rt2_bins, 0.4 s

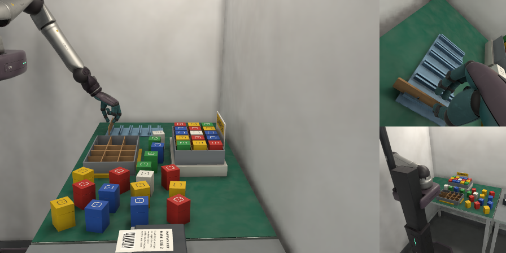R 420 335 64, 0 0 -100, 100 2 0, 13, tips 15 33 124, 23 61 126, 6 60 125, -10 40 66, -21 39 60. Base. Camera 667 -1239 520, 7 95 -29, 100 -6 3

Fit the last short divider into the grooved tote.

0 128 128 118 127 128 126 222 128 128 128 128 128 128 128 128 128 128 128 128 128 128 128 128 128 128
